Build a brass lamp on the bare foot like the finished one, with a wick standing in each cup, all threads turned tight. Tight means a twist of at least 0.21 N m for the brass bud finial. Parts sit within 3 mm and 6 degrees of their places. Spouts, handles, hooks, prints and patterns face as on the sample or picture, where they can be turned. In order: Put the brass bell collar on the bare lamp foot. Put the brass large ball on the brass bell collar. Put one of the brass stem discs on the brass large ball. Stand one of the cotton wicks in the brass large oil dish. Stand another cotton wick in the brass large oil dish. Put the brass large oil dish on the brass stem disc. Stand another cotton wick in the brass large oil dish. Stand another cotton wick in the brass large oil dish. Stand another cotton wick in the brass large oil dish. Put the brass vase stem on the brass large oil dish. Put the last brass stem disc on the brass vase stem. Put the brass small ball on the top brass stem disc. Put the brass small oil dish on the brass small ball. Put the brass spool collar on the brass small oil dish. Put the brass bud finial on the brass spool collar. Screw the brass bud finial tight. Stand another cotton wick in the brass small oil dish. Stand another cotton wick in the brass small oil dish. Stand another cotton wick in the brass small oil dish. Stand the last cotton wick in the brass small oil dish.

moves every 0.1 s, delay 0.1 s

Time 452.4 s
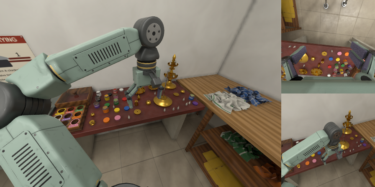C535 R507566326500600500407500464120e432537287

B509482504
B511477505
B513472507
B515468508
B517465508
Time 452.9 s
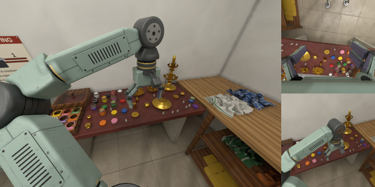C535 R507566326500600500407500464120e432537287

B519463508
B520460509
B520460510
B520459510
B520459510
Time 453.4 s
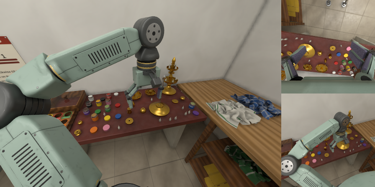C536 R507566326500600500407500464120e432537287

B520458510
B519460509
B518463509
B517466508
B515470507
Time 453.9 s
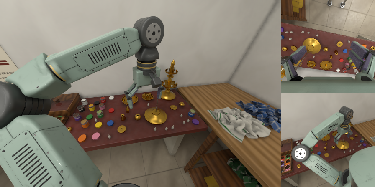C536 R507566326500600500407500464120e431537287

B513474506
B510478505
B508483504
B505489503
B503494502
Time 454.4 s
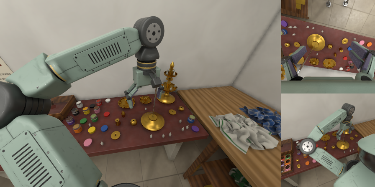C536 R507566326500600500407500464120e431537287

hold
hold
hold
hold
hold
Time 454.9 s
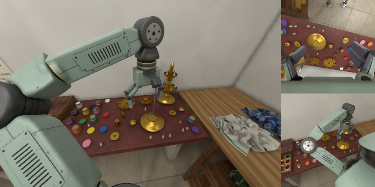C535 R507566326500600500407500464120e432537287

R498504503498496500460
R496507506496491499460
R495510509495487498460
R494512510494484498460
R493513510493484498460
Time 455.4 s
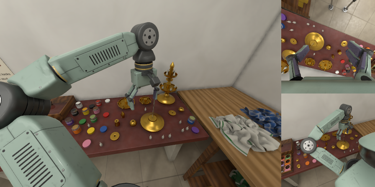C535 R505569329502600494413499451104e431537287

R493513510493484497467
R494513511494484497500
R494513511495484496500
R494513510495484496500
R493513510494483496500
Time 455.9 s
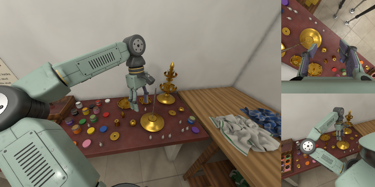C535 R502577335512598484432496426067e429541287

R494513511495483495500e492513499
R494513511496484495500e490521502
R493513511496484495500e490520501
R494513511496483494500
R494512510496483494500
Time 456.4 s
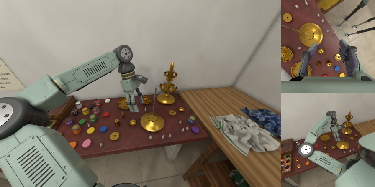C536 R498584341527594480458493409067e424549287

R494513511496483494500
R494513512497483494500
R494512511498484494500
R494512511498484494500
R493513512498483493500
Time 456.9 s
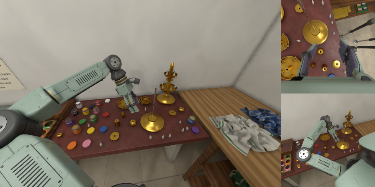C535 R495591347543589486488490401067e419556283

R493513512499483493500
R494513511500483493500
R494512511500483493500e491509484
R494514512500483493500
R495518510500486494500
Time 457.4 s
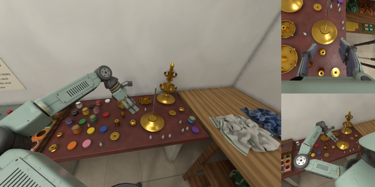C535 R491598353557582501519487403067e414562275

R495522508500488495500
R497520505501493497500
R499516501501497499500
R500510500
R500505500
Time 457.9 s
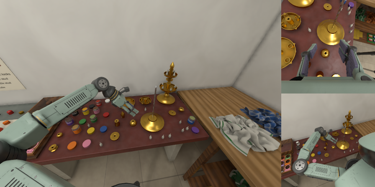C535 R490608356562578510533486407067e410569270

hold
hold
hold
R499508500500495500500
R499517500500491500500
R499523500500488500500
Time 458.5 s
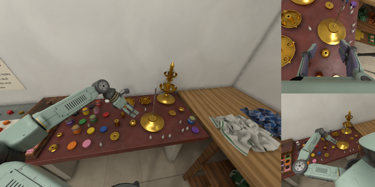C535 R490611356561578513537486408067e410570269

R500526500500486500500
R499526500500486500500
R499524500500487500500
R499518500500490500500
R500512500500493500500
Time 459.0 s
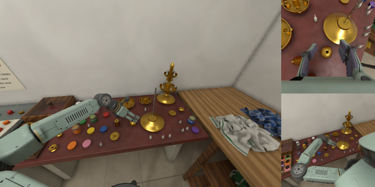C535 R489625356556578527558486420067e408570263

R500507500500496500500
R499503500500498500500
hold
hold
hold
R500508500
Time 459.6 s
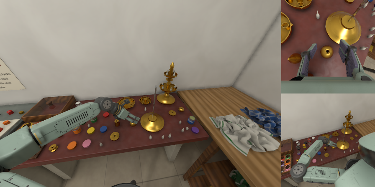C535 R489627356555578530563486424067e408569261

R500516499e500503502
R501518499
R500516499
R500511500
R500507500
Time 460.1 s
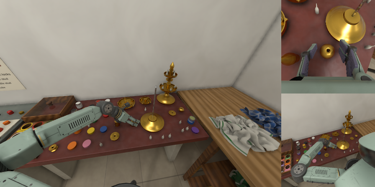C535 R489635356555578530563486424067e408572262

R500504500
hold
hold
hold
R500500500500500500476
hold
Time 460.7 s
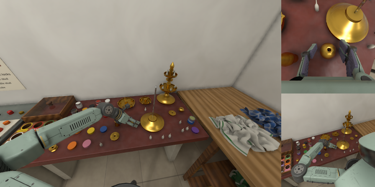C535 R489637356555578530563486424067e408572263

hold
hold
hold
hold
R500494500
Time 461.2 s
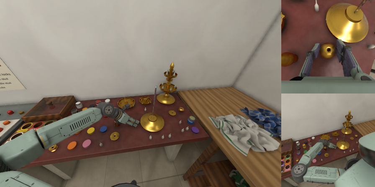C535 R489637356555578530563486424049e408572263

R500484500
R500469500
R500455500
R502449499
R505448498
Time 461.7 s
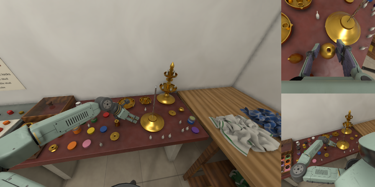C536 R489624356554578531563486424049e408567261

R510449497
R514450496
R516450494
R517451494
R518452494e506489508
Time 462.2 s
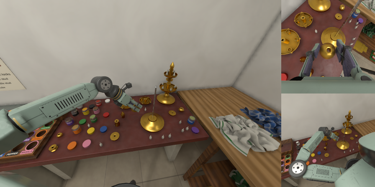C536 R495596354554578530563486424049e412554260

R519451494e505493510
R518452494e505497515
R518451493e507494516
R519455496e509494521
R523462502e511497530
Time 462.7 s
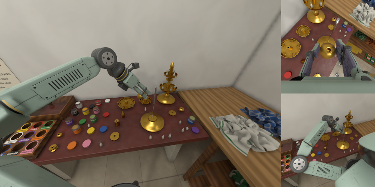C536 R505568350554578530563486424049e415548266

R523472506e512499531
R517487508e510498521
R510497507
R505499504
R502500502
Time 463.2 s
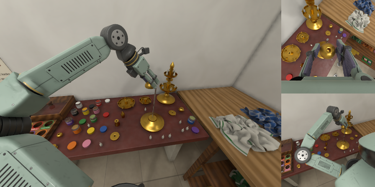C536 R515557353554578530563486423049e421546278

hold
R500500500
R500499500
hold
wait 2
R507500505e503504511
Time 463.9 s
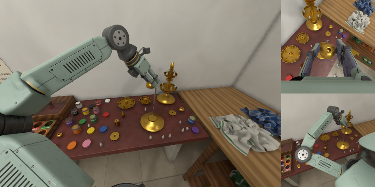C536 R516557353555578530563486423049e421546279

R513500510e508508523
R517500512e511503522
R516500511
R511500507
R505501503
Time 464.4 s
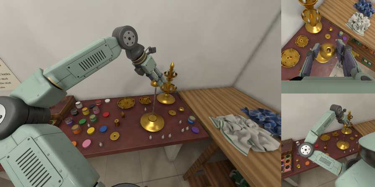C536 R523557359555578530563486423049e425547288

R501503501
R500505500
R500506500
R500506500
R500504500
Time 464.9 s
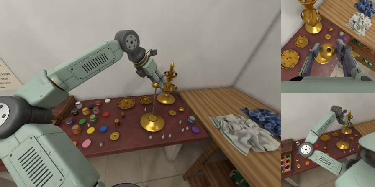C536 R524560359555578530563486423049e426548288

hold
hold
hold
R499512499
R499527500
R500537500
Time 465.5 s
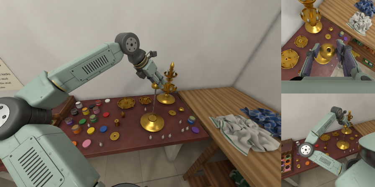C535 R524563359554578530563486424049e425549288

R500541499
R499542499
R499542500
R500542500
R500543500
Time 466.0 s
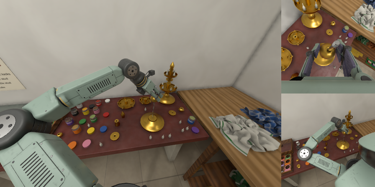C536 R523585359555578530563486424049e420559287

R499542499
R499542499
R499542500
R500542500
R500537499
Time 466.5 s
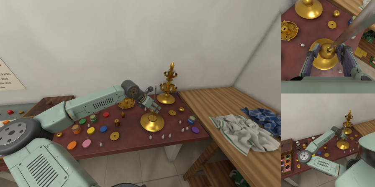C535 R523610359555578530563486423049e417569287

R500529499
R499519499
R500511500500500500512
R500505500
hold
